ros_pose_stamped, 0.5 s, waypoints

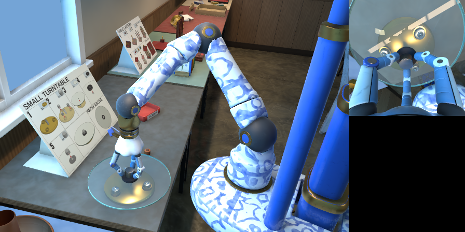R 415 167 76, 0 0 -100, -66 -75 0, 38, tips 0 -27 147, 23 14 147, -23 14 147. Base. Camera -69 815 770, 39 -77 -51, -87 -48 6
pose: {position: {x: 0.4153, y: 0.1671, z: 0.0757}, orientation: {x: 0.935, y: -0.354, z: -0.001, w: 0.002}}
gripper: {position: 0.0381}
thumb: {thumb_x: 0.0000, thumb_y: -0.0270, thumb_z: 0.1466}
index: {index_x: 0.0235, index_y: 0.0137, index_z: 0.1468}
middle: {middle_x: -0.0232, middle_y: 0.0138, middle_z: 0.1468}
base: {forward: 0.0000, left: 0.0000, turn_left: 0.000}

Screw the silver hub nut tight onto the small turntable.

pose: {position: {x: 0.4153, y: 0.1676, z: 0.0754}, orientation: {x: 0.938, y: -0.347, z: -0.001, w: 0.001}}
gripper: {position: 0.0268}
thumb: {thumb_x: 0.0000, thumb_y: -0.0220, thumb_z: 0.1466}
index: {index_x: 0.0185, index_y: 0.0107, index_z: 0.1468}
middle: {middle_x: -0.0182, middle_y: 0.0108, middle_z: 0.1468}
base: {forward: 0.0000, left: 0.0001, turn_left: 0.000}
